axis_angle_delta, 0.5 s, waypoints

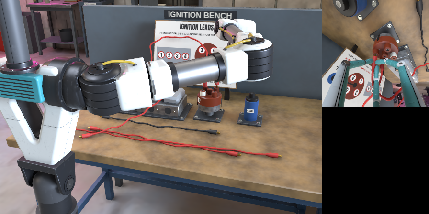R 726 -336 171, 41 39 -83, -49 85 16, 10, tips 0 -13 199, 5 3 196, -10 10 199. Base. Camera -615 -610 699, 84 34 -43, 36 -93 -4

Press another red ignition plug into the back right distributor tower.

position: 0.0 -0.1 -0.4; rotation: -0.11 0.99 0.00 0.3; gripper: 0.2; thumb: 0.0 1.6 -0.6; index: -1.4 -0.8 -0.6; middle: 1.8 -1.5 -0.9
base: 0.0 0.0 0.0
